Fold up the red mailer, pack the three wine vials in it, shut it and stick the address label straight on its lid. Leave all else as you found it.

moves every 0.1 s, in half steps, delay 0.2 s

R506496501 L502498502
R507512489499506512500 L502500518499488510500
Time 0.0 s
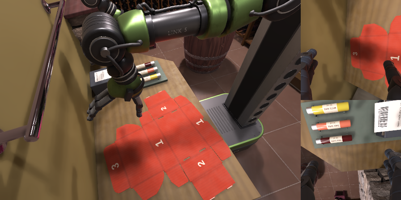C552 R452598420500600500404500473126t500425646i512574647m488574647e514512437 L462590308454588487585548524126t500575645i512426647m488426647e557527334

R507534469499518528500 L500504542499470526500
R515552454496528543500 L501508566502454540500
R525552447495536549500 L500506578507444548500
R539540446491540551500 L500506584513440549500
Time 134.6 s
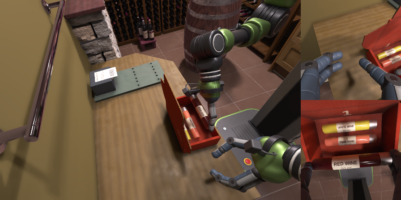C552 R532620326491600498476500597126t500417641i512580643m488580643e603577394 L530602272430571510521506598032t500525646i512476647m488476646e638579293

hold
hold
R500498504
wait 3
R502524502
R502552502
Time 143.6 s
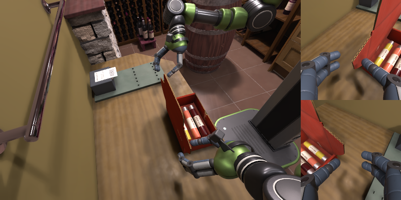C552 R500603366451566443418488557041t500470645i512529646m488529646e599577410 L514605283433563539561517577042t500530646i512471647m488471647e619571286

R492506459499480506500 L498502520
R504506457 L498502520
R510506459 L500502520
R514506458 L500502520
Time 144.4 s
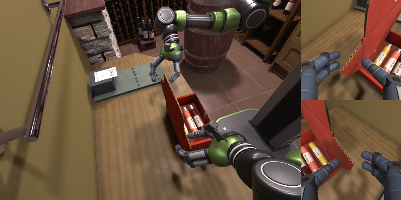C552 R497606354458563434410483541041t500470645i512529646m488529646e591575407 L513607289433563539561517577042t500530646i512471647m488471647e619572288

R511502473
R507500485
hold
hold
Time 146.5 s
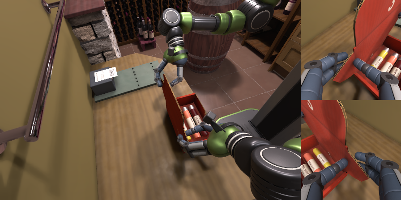C552 R500604347457563436412485545011t500487643i512515645m488515645e594576405 L513604293432563537558516580009t500512643i512487645m488485645e621573290

R508490499499532488500t500505499i500497500 L507490505507468489500t500498500i500501501m500503500
R510492499500546480500t500501500i500501501m500495499 L509492505510454483500t500501501i500499501m500502500
R512496499499558474500t500499501i500503502m500496499 L511496507514442477500t500502501i500498501m500502500
R512498497497564466500t500497502i500504502m500497500 L511498509519438474500t500502501i500498501
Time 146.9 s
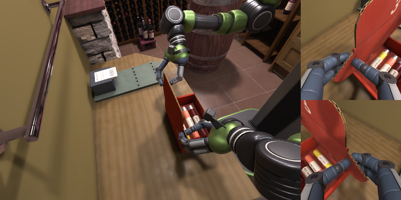C552 R500603347453565440415487552003t500491642i512508643m488514645e596576405 L513603293431565532552513585005t500510643i512491644m488485646e623574291

R512500497492564463500t500497502i500504502m500497499 L509500509525436471500t500502501i500498501m500502499
R512500495488564459500t500497502i500503501m500497499 L507500509531436469500i500498501m500503499
R512502495484562457500t500497501i500503501 L507502511535438468500i500498501m500502499
R513502493477560456500m500498499 L507502511539440472500t500501501
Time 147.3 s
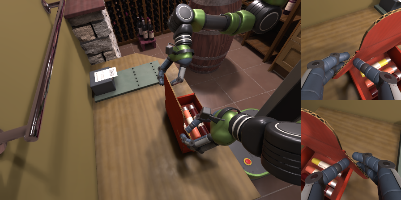C552 R502602347448572455435500576009t500488644i512512645m488516647e602578405 L514603294433572517524500597010t500513644i512489645m488482647e629576295

R513502491474558458500 L507502513544442475500
R515504490470558463500 L509504513542440482500t500502501i500499500
R515506492471562471500i500501500 L510506515539438488500
R515508492476566478500t500497501m500498499 L510506515531432493500
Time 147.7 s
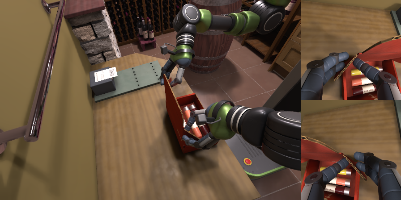C552 R503603346452580464466521592011t500487644i512514646m488517647e606579405 L515603295441580511490479597011t500512644i512487646m488482647e632577297

R517508492480572486500 L510506515524428498500
R517506492485574491500 L510506515518426500500
R515504492487572495500i500501500 L510504515514428503500
R511500493490554499500 L507500511508448503500
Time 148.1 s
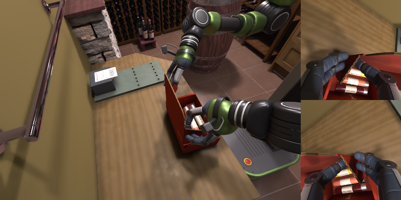C552 R505604345452582469502536593012t500486644i512515646m488517647e613580406 L516604297443582505456464582011t500512644i512487646m488482647e639579300

hold
L502498504502486502500
hold
hold
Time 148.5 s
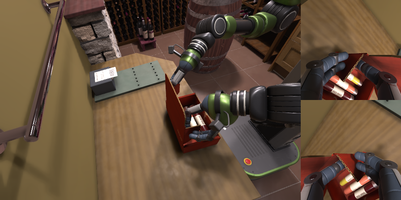C552 R507604345446582481532541586014t500486645i512516646m488517647e619581407 L517604298443582492433459562012t500513645i512487646m488482647e646581303

hold
hold
Rt500501500i500498500m500496499 Lt500499500i500501500m500504499
Rt500511495i500490497m500488496 Lt500489495i500509496m500512496
Rt500521489i500482493m500480492 Lt500479489i500518493m500521492
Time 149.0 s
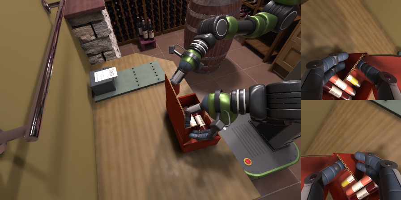C552 R506604344445581482534542584014t500486645i512516646m488517647e620581407 L517604298443581492432458560012t500513645i512487646m488482647e646581303

Rt500527483i500478489m500474487 Lt500474483i500522489m500526488
Rt500524486i500484492m500474488 Lt500476485i500515492m500527487
Rt500523486m500472487 Lt500476485m500528487
Ri500490495
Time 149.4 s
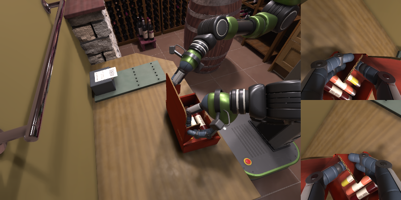C552 R507604344445581482533541585001t500491642i512502641m488516646e620581407 L517604299443582492432458560001t500508643i512498642m488484646e646581303

Li500512494m500527487
hold
hold
R517502506503494510500 L518504502493506509500
R533508511506486521500 L535510507483514516500
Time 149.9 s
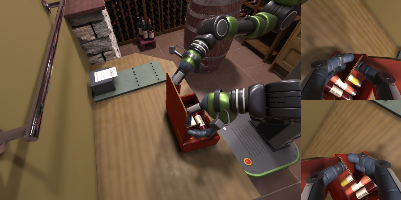C552 R507604344445582482533541585000t500491642i512502641m488515646e619581407 L517604299443582491432459561000t500508642i512498642m488484646e646581303

R545514512511480529500 L545516510476520523500
R550516513512478535500 L549518511472524525500
R545520512512476537500 L545522512471524527500
R539524510512476537500t500523487i500488494m500476488 L539526510471526527500t500477486i500513493
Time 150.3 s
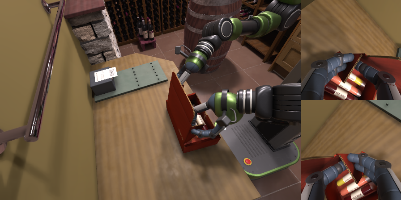C552 R511605345438576481522540589000t500491642i512502641m488513646e625581410 L522605300436576489440460569000t500508642i512497642m488486646e652581304

R535528509514474537500 L535530509470526525500
R533530507514474537500 L533532509470528525500
R531534507516474537500t500521488i500486493 L531534507470528525500t500478487i500515492m500523488
R527534507514472537500 L527536505470528525500
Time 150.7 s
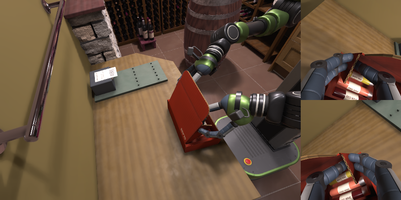C552 R517608347426564478503536593000t500493642i512504641m488512646e634581415 L527608301424563487456464582000t500507642i512496642m488487646e662581305

R523536508514472537500 L524536504470528525500
R519536508514472537500 L522536504468528525500
R517536508516474537500 L520538502468528525500
R515536507516474537500 L516538502468528525500t500479489i500517492
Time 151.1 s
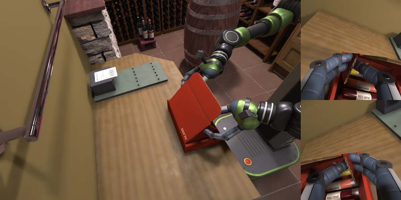C552 R521612348418549471483526595000t500493641i512504641m488511646e640580418 L532612301414550489473474593000t500507641i512495642m488488646e668580307

R515536507516474537500t500520489i500484492 L516538500470528525500
R511534507514474535500 L514536499472526525500t500479488m500519490
R507526505511480525500m500482490 L508528499480520518500
hold
